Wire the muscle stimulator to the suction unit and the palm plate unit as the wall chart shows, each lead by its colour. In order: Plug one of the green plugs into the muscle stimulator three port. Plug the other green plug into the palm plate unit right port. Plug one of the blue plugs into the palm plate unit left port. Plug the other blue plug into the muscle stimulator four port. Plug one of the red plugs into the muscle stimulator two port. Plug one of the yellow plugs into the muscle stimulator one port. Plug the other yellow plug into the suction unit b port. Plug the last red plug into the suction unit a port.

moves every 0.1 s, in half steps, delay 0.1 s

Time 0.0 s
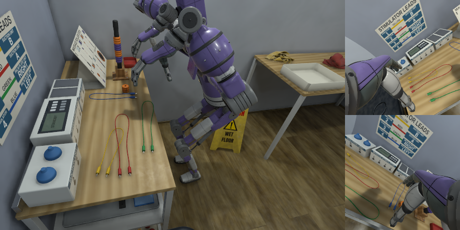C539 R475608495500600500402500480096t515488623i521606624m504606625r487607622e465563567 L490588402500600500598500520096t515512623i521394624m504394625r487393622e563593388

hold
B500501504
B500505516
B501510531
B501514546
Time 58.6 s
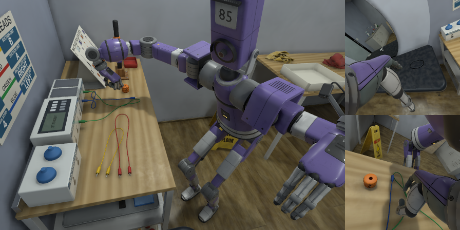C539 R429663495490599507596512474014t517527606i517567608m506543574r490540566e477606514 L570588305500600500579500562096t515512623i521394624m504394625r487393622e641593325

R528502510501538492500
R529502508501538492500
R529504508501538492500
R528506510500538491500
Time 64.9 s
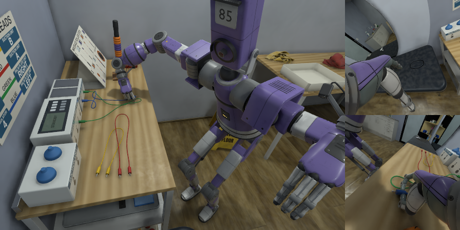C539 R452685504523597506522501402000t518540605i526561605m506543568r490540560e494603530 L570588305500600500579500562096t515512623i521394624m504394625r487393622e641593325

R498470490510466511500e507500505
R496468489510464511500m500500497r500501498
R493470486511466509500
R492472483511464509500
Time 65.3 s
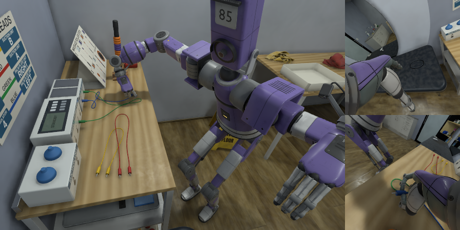C539 R451680503513598517544510411000t516540605i527560606m506544565r490541557e495603531 L570588305500600500579500562096t515512623i521394624m504394625r487393622e641593325

R489476480511464509500m500502499r500501499
R488480477509466510500
R487484475509466510500
R485486474511464509500
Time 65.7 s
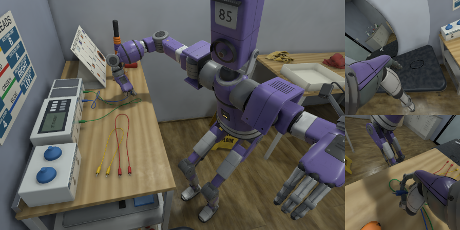C539 R448674498498596527566522428000t516541605i527560606m506545563r490543556e493602529 L570588305500600500579500562096t515512623i521394624m504394625r487393622e641593325

R483488473511464509500
R483492473511466509500
R485494474510464511500
R485494474510464511500
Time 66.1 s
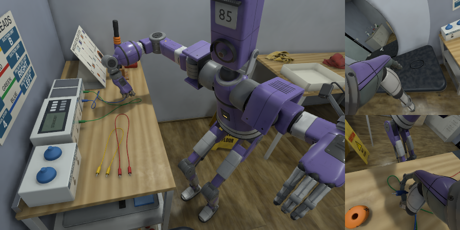C539 R444671493483593532580532450000t516541605i527560606m506545563r490543556e489603526 L570588305500600500579500562096t515512623i521394624m504394625r487393622e641593325

R483496473510464511500
R483498473511464509500
R483498473508464508500
R483498475503464503500
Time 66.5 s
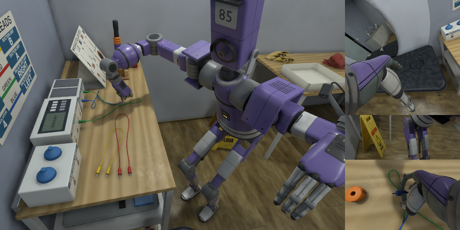C539 R440671487467589533588541476000t516541604i527560606m506545563r490543556e485604523 L570588305500600500579500562096t515512623i521394624m504394625r487393622e641593325

R482500477500462500500
R482502477500462500500
R482502477500462500500
R483500475500462500500
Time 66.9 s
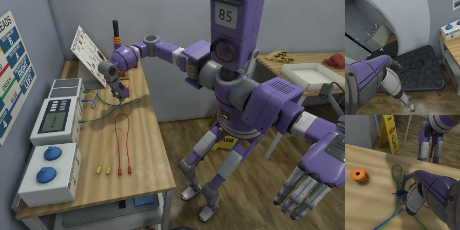C539 R436671482459588522591542501000t516541604i527561606m506545563r490543556e481605519 L570588305500600500579500562096t515512623i521394624m504394625r487393622e641593325

R482500477500462500500
R480502476499462502500
R479502478499462502500
R479502478500462500500
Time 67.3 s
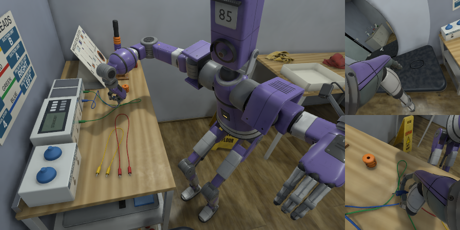C539 R431671476454588509586543527000t516541604i527561606m506545563r490543556e478607516 L570588305500600500579500562096t515512623i521394624m504394625r487393622e641593325

R479504478500462500500e485498485
R479504478500462500500
R479502478499464502500t505514491i494485491
R479504478500462500500
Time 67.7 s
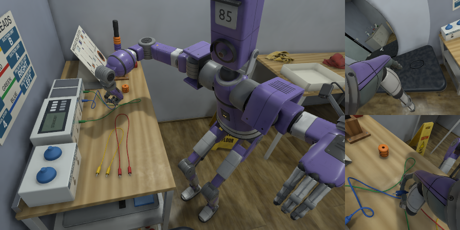C539 R427671470453588496575542550000t516541604i527561606m506545563r490543556e476607513 L570588305500600500579500562096t515512623i521394624m504394625r487393622e641593325

R479504478502462501500
R477504477500462500500i502482488
R476504479499462502500
R476504479499462502500
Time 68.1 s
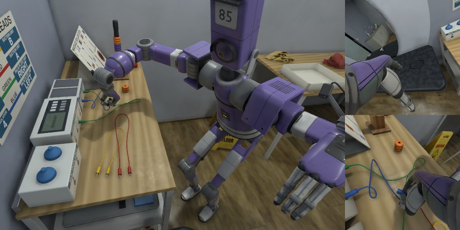C539 R422672465456588483558542569000t518540605i518562607m506545563r490543556e473607510 L570588305500600500579500562096t515512623i521394624m504394625r487393622e641593325

R476504479500462500500t501515490
R476506481500462500500
R476506481500462500500
R474506480500462500500
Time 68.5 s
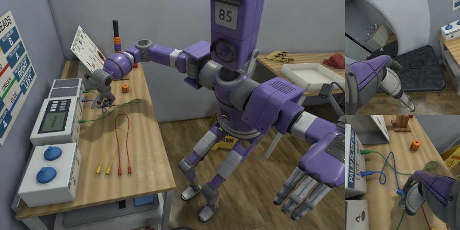C539 R417674460463588471536542583000t518540605i519562607m506545563r490543556e472608508 L570588305500600500579500562096t515512623i521394624m504394625r487393622e641593325

R473506482500462500500t500515491
R472508484499462502500
R472510484499462502500
R471510485500462500500
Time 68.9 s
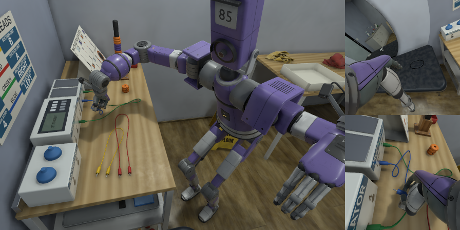C539 R412675456472588462511542590000t517540605i519562607m506545563r490543556e471609506 L570588305500600500579500562096t515512623i521394624m504394625r487393622e641593325

R472510488500462500500e493494491
R474510491499462502500t500514491i503482487e496496494
R479506493499468502500
R488506497500478500500
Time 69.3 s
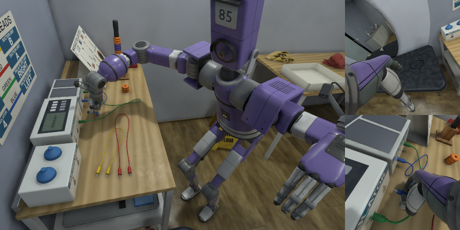C539 R407677453483588456488543590000t517540605i519562607m506545563r490543556e469609504 L570588305500600500579500562096t515512623i521394624m504394625r487393622e641593325

R494504498500488500500
R496502498
R498500499499498502500
Rt501514491i502483488
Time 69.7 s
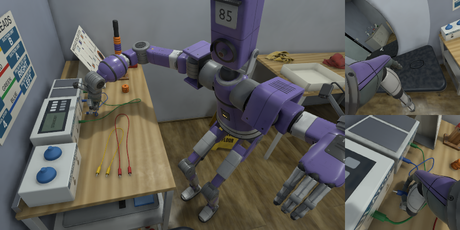C539 R405678453488588455479542588000t515539605i520561606m506545563r490543556e469609503 L570588305500600500579500562096t515512623i521394624m504394625r487393622e641593325

hold
hold
hold
hold
R496498498502514490500t502514493i504482488
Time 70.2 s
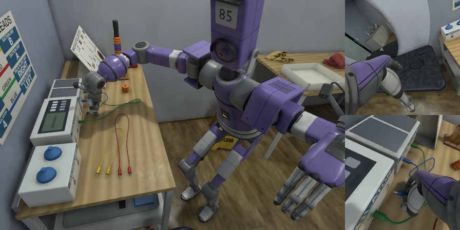C539 R405678453487588454478543588000t513539605i518561606m506545563r490543556e469609504 L570588305500600500579500562096t515512623i521394624m504394625r487393622e641593325

R493496495504526480500
R491496492505528478500
R492498494505524483500
R497500497503516488500
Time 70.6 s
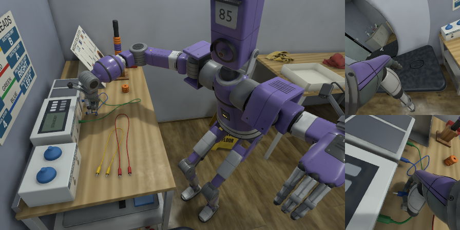C539 R404678452490590457493542590000t511539605i518561606m506545563r490543556e466610497 L570588305500600500579500562096t515512623i521394624m504394625r487393622e641593325

hold
hold
hold
hold
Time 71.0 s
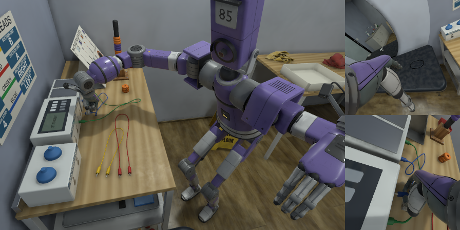C539 R404678452493591460504541591000t511539605i518561606m506545563r490543556e464610493 L570588305500600500579500562096t515512623i521394624m504394625r487393622e641593325

R497500501501510503500
R497500501499518506500
R498500499498518506500
R500500500498516504500
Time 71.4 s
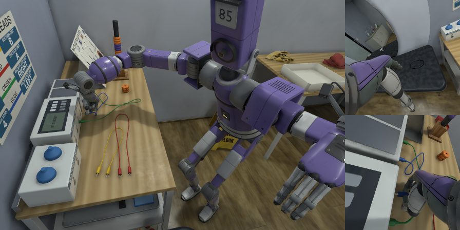C539 R403678452490591460508541591000t510539605i518561606m506545563r490543556e464610493 L570588305500600500579500562096t515512623i521394624m504394625r487393622e641593325

R500500500499510502500
R500500500499504502500
hold
hold
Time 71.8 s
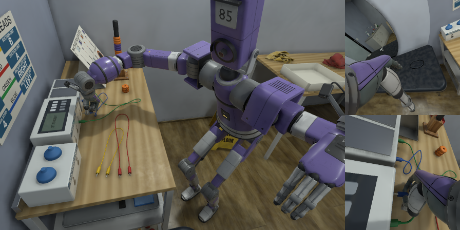C539 R403677452483590460516542589000t510539605i518561606m506545563r490543556e464610494 L570588305500600500579500562096t515512623i521394624m504394625r487393622e641593325

hold
R498500499500498500500
R494500499
R492500499500498500500
R490500498
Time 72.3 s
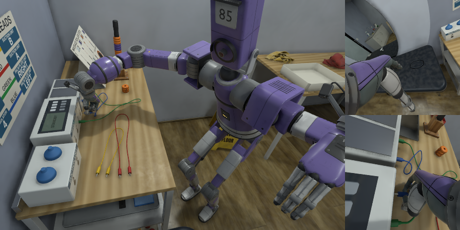C539 R403678452483590460515542589000t510539605i518561606m506545563r490543556e464611493 L570588305500600500579500562096t515512623i521394624m504394625r487393622e641593325

R490500498
R491500496
R493500497
R493498497
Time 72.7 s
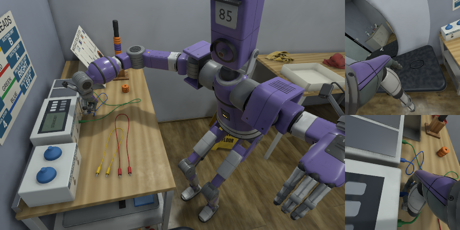C539 R401678451484590460514542590000t510539604i519560606m506545563r490543556e464611492 L570588305500600500579500562096t515512623i521394624m504394625r487393622e641593325

R493498497
R493498497
hold
hold
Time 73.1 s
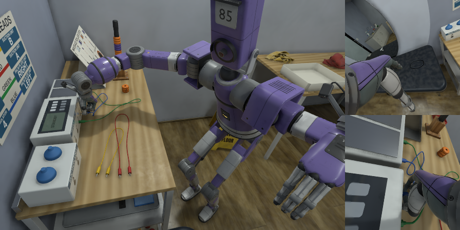C539 R400678451484590460515542590000t510539604i518560606m506545563r490543556e463611491 L570588305500600500579500562096t515512623i521394624m504394625r487393622e641593325

hold
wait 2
R501498498
R506498501
R513500501
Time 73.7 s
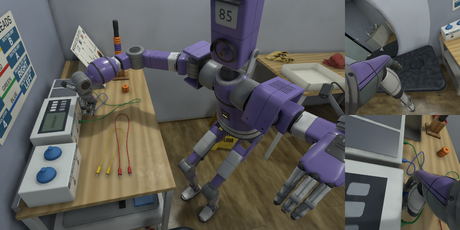C539 R400678451483590460514542589000t510539604i518560606m506545563r490543556e463611491 L570588305500600500579500562096t515512623i521394624m504394625r487393622e641593325

R514500502
R514500504
R509500504
R506500502
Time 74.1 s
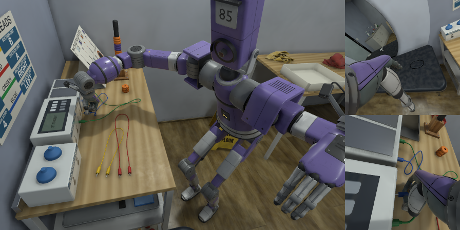C539 R403677451483590460514542589000t509539604i519560606m506545563r490543556e464611493 L570588305500600500579500562096t515512623i521394624m504394625r487393622e641593325

hold
hold
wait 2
R500500500499504506500
R498500499498510510500
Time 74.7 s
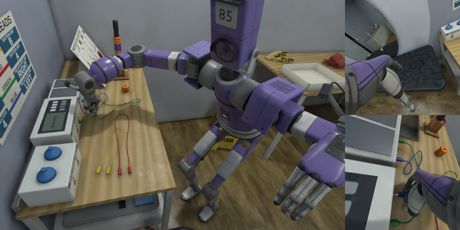C539 R403677452483590460514542589000t509539604i519560606m506545563r490543556e465611494 L570588305500600500579500562096t515512623i521394624m504394625r487393622e641593325

R498502499497512512500
R499502497498510510500
R498500499498506506500
hold
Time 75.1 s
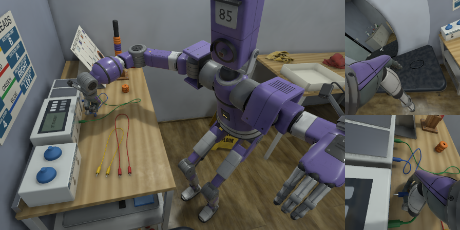C539 R402678451474588460518545588000t509539604i519560606m506545563r490543556e466611496 L570588305500600500579500562096t515512623i521394624m504394625r487393622e641593325

hold
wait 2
R498502499
R496502500
R494502499
